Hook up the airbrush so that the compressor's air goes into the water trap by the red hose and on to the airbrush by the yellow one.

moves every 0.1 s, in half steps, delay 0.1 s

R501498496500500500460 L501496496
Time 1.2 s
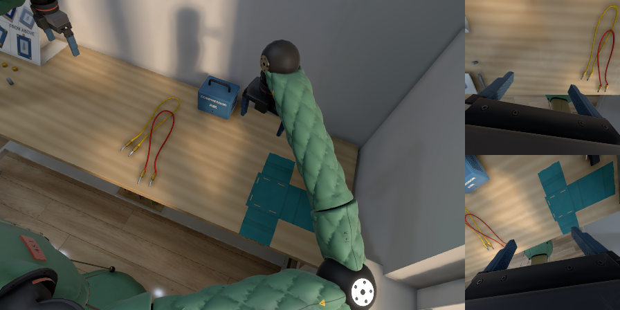C556 R536651385500600500583500444110e572648276 L373660463500600500583500444110e262653427

R490506497500510500460e498498508
R474518496500524500460e500484500 Le508506507
R451534496502546499460e504462493 Le510508507
R430552496502568499463e502442492 Le510510507
R418558497502580499500e500436500
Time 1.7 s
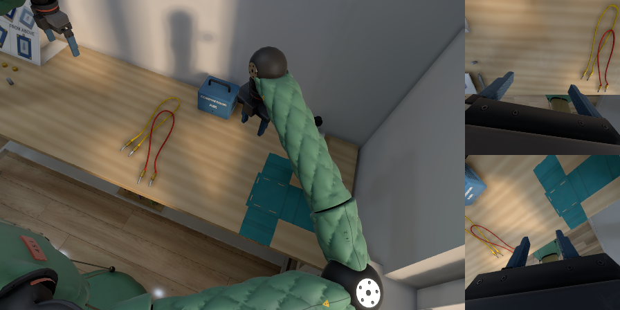C556 R524660385501600500554499416035e573640273 L373660463500600500583500444110e262653426

R409568496502586499500e496470520
R409570496502588501500e491510537 Le510510507
R409570496502588501500e490526547
R410572494501590498500e486530554 Le512514508
R407568496501590498500e484526562
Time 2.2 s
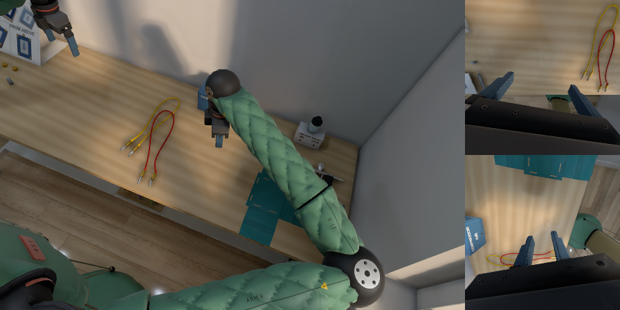C556 R502677385503600499484500401035e571639282 L373660463500600500583500444110e262652427

R407572496499590498500 Le510512507
R408566494497590495500
R409566492494588492500
R411570490488588490500
R411568490482586491500
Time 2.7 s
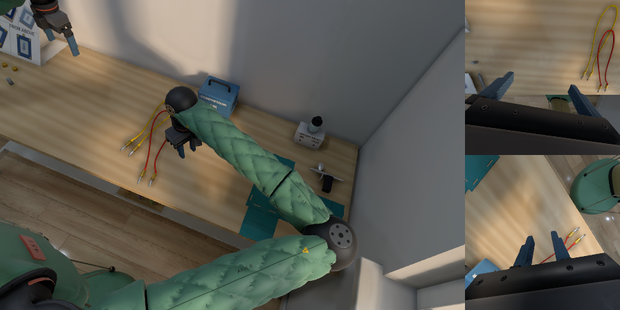C556 R478697384506599490417500445035e565647301 L373660463500600500583500444110e262653427

R411564490478584491500
R415560490473580492500
R419556486470576495500e455552566
R431546488473564500500e466546546
R450530492480546503500
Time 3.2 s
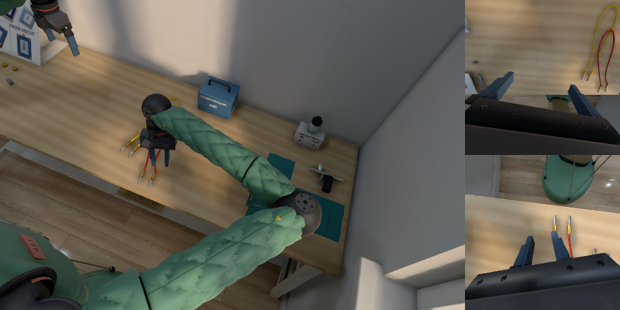C556 R454714382494593463401500517035e554659319 L373661463500600500583500444110e262653427

R470516495489528503500
R483510495493514502500
R493502496498506501500
hold
hold
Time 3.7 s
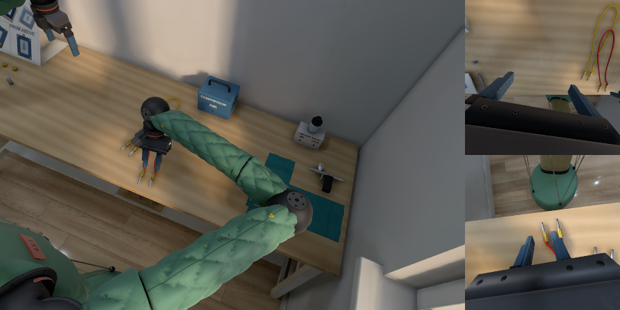C556 R451716381489591459404500527035e552662321 L373660463500600500583500444110e262653427

R501498498500500500500
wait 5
R501494496
hold
R501496496
hold
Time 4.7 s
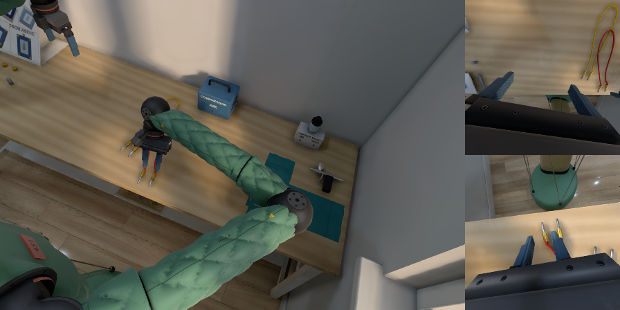C556 R451716381489591459404500527035e552662321 L373660463500600500583500444110e262653427

hold
R500516500
R501538502
R501556502498500501500
R501562502
R499554502
